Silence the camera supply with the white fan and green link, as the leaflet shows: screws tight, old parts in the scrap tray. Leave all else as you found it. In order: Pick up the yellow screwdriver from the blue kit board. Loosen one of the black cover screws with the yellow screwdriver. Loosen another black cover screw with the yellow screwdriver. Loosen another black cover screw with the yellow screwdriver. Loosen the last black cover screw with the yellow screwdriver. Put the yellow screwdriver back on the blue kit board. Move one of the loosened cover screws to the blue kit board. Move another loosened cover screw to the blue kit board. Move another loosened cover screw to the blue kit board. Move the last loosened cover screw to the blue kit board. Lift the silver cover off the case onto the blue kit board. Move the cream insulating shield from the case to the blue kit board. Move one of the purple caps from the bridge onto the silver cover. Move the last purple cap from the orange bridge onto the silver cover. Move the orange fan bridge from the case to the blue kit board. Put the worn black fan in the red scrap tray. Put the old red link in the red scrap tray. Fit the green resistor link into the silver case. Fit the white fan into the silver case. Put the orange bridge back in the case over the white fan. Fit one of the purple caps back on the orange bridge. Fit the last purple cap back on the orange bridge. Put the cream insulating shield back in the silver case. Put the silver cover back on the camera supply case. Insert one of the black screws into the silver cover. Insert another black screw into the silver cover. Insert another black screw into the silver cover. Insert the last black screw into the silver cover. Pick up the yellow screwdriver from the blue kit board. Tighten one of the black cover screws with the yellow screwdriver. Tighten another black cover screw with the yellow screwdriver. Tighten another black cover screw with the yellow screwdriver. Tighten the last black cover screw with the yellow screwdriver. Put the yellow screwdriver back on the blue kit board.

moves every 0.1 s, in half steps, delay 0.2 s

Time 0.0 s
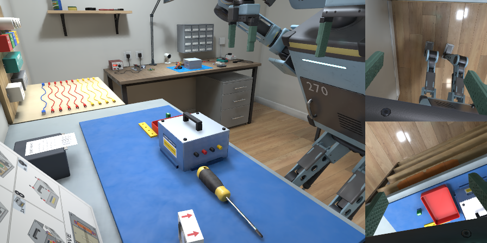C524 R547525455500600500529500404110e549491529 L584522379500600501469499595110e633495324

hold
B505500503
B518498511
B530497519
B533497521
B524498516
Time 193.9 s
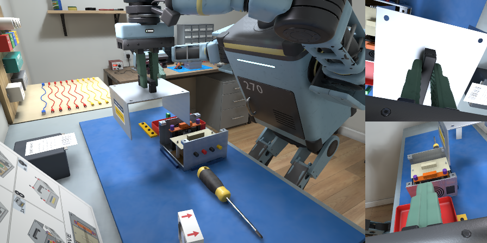C524 R484544439545537419412500452000e477543556 L479538380500600501413500451013e552500362

R502500498 L487584492
R505506493 L493572495
R509514485 L498558500
R514526476 L500540502
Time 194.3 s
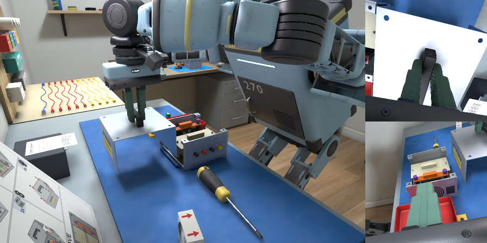C524 R484544439545537419412500452000e477543556 L472557377499600500413499451013e548510362

R520534467 L500524502
R523538461 L500510500
R521538461
R521538461
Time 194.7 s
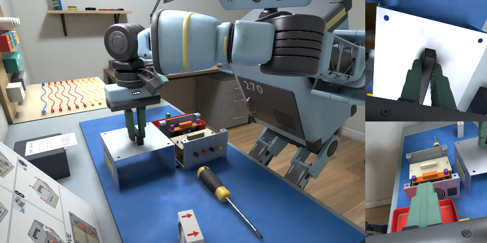C524 R487549433545537419413500452000e476546552 L472567377499600500413499450013e548514360

R520536463
R517528472
R509518481
R506508491
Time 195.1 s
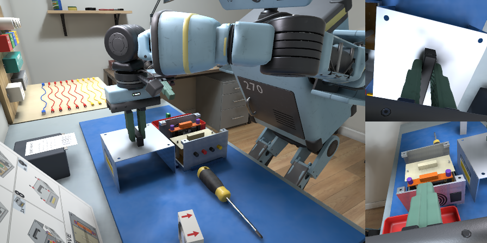C524 R492558425545537419413500451000e474550545 L472567377499600500413499450013e548515360

hold
R500500500
hold
L500502500500500498527
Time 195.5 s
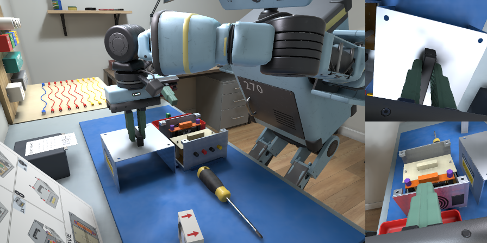C524 R493560422545537419412500452000e474551543 L472567377499600500413499451013e548515360

hold
hold
hold
L500498500500500500492
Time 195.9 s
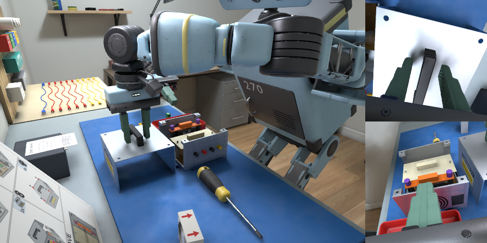C524 R493560422545537419412500452000e474551543 L472567377500600500413500451040e548515360

L500486500
L502470500500502502500
L504448503500504502500
L508430503500508500500
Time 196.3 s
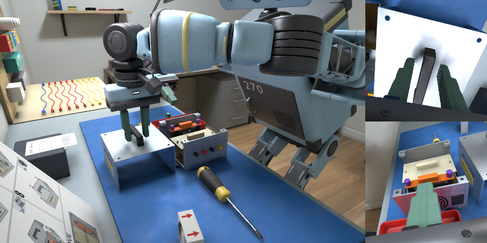C524 R493560422545537419412500452000e474551543 L472565377500600500413500451032e548514361

L517422509500518500500
L528430515500530500500e519458497
L537448518500540500500
L545466522500548500500
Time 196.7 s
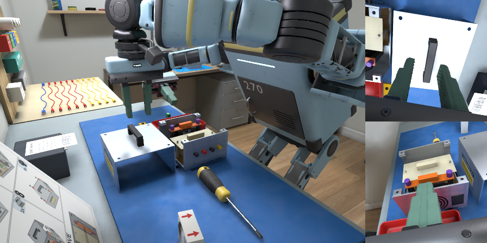C524 R493560422545537419412500452000e474551543 L475550378499600500408499460032e549508361

L549486524500552498500
L550500527500554498500
L550512527500556500500
L550522527500556500500
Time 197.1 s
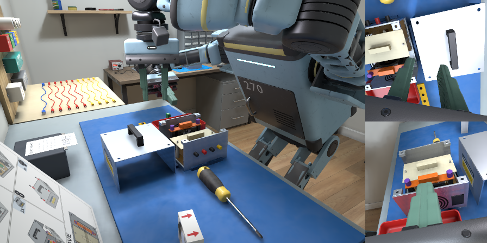C524 R493560422545537419412500452000e474551543 L485544383499600500400499497032e556503357

L550528527500554498500
L550532527500554498500e522512475
L550536527500554500500
L550540527500554500500
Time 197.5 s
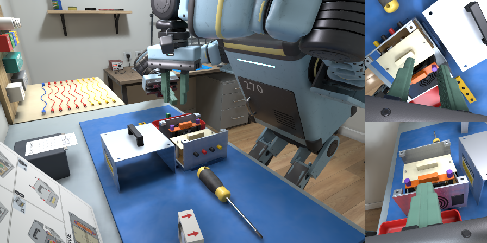C524 R493560422545537419412500452000e474551543 L496549389499600500408499539032e561505350

L548542526500554498500
L546542526500550498500
L539538521500542500500
L530532517502534500500
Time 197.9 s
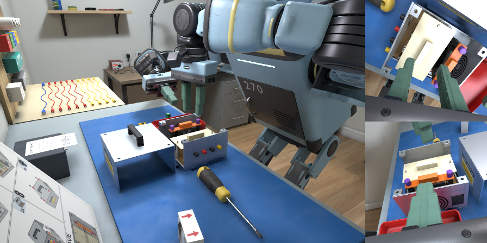C524 R493560422545537419412500452000e474551543 L507558395499600500431500573032e565509345

L520522512502522500500
L513512506500512498500e502500498
L506506503500506498500
L502502502500502500500
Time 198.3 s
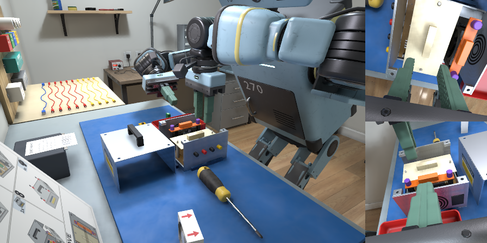C524 R493560422545537419412500452000e474551543 L513564399499600500449499586032e567514342

L500500500
hold
hold
hold
L493504495
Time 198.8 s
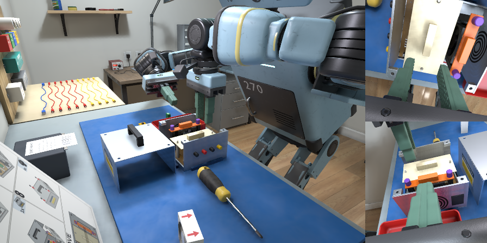C524 R493560422545537419412500452000e474551543 L513565399499600500451499587032e567513342

L484510489
L470520483
L463528480
L468536483
